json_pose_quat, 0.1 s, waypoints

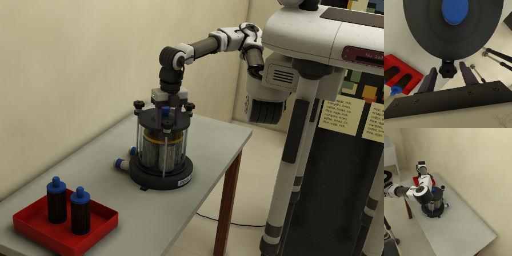R 542 32 257, 0 -1 -100, -65 -76 0, 56. Base. Camera -6 1224 880, 32 -84 -43, -91 -40 9
{"arm": {"position": [0.542, 0.032, 0.257], "rotation": [0.003, 0.938, -0.346, 0.002], "gripper": 0.056}, "base": [0.000, 0.000, 0.000]}

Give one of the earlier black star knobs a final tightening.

{"arm": {"position": [0.555, 0.027, 0.287], "rotation": [0.003, 0.958, -0.285, 0.002]}}
